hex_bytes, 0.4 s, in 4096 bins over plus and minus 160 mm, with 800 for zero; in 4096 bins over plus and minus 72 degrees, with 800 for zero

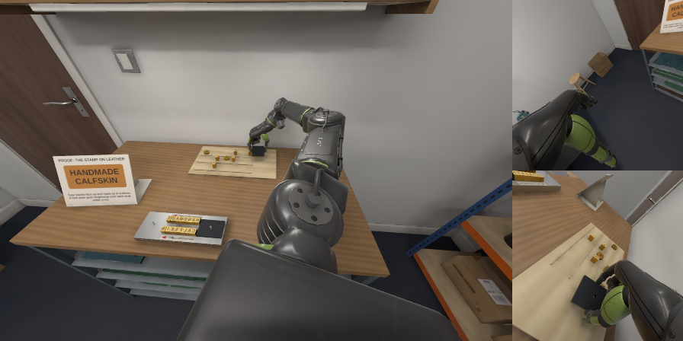R 7 479 677, -1 100 -3, -100 -1 1, 36, tips 15 11 125, 15 79 125, 6 45 62, -10 43 56, -22 42 51. L -430 194 -302, 0 100 0, 94 0 -34, 96, tips 15 12 123, 21 -106 124, 4 -106 125, -13 -107 122, -28 -104 102. Base. Head -70 42. Camera 538, 0 67 74, 100 0 0

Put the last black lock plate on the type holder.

B55B147C680B802654C9380080080080080080080080080E8028008118008008007FD8057FF800800800000800800800800800800800800800800800800800800800800800800800800
